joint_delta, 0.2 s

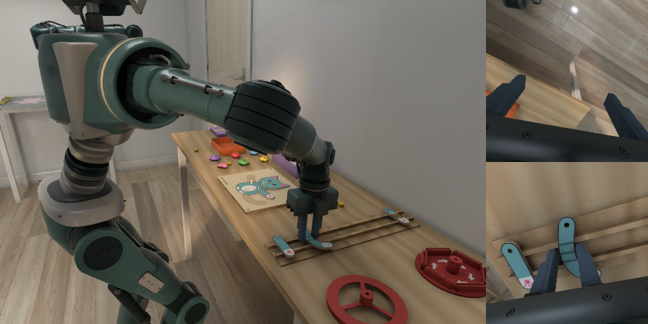R joints 79 91 -107 112 -100 64 -47, 317 -449 23, -1 1 -100, 94 -35 -1, 26. L joints 34 108 -26 115 108 -92 16, 309 460 267, 0 0 -100, 0 100 0, 110. Torso joints 386. Base. Camera -223 -841 469, 60 71 -37, 77 -64 1

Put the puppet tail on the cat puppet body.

R500500500500500500500491 B500500500
